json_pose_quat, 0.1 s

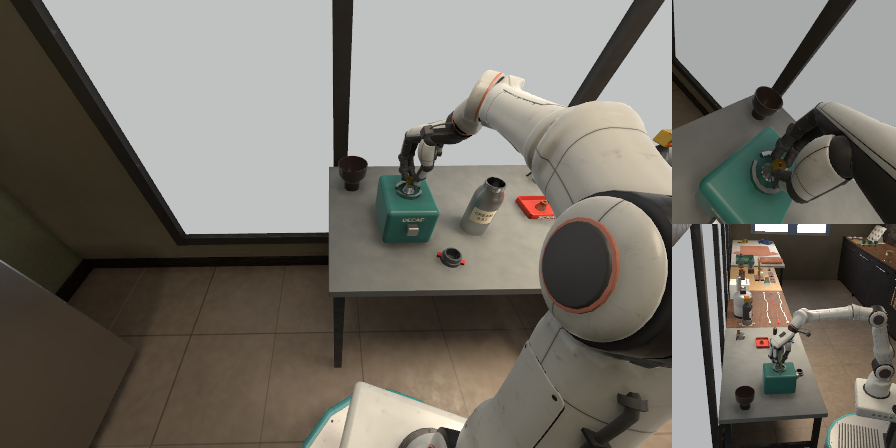R 669 159 193, -1 3 -100, 82 58 1, 12, tips 20 49 176, 35 82 178, 9 82 177, -15 61 79, -31 60 73. Base. Camera 18 181 633, 66 21 -72, 30 -95 0
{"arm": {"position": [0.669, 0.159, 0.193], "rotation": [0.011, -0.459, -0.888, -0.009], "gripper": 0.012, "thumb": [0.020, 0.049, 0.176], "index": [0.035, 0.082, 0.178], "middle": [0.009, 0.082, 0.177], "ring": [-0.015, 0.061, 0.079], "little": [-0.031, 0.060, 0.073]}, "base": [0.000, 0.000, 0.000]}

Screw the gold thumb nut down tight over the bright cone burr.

{"arm": {"position": [0.669, 0.159, 0.192], "rotation": [0.004, -0.556, -0.831, -0.004], "gripper": 0.000, "thumb": [0.025, 0.083, 0.162], "index": [0.030, 0.063, 0.170], "middle": [0.008, 0.066, 0.169]}}
